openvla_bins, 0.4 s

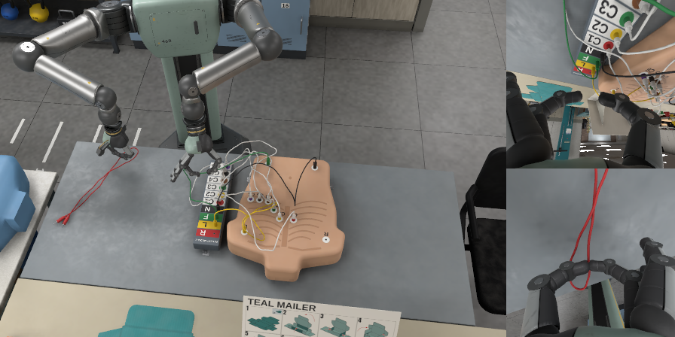R -504 -46 1922, -5 61 79, -90 -36 22, 0, tips 0 -10 128, 23 79 144, 0 4 131, -23 87 141. L -166 23 1709, 12 93 34, 98 -17 10, 22, tips 0 20 129, 23 -103 129, 0 -19 131, -23 -103 129. Base. Camera 1571, -2 -59 -81

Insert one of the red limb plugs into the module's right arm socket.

114 104 71 125 129 125 0 128 129 127 128 128 128 128 128 128 128 128 128 128 128 128 128 128 128 45 128 128 128 128 128 128 128 128 128 128 128 128 128 128 128
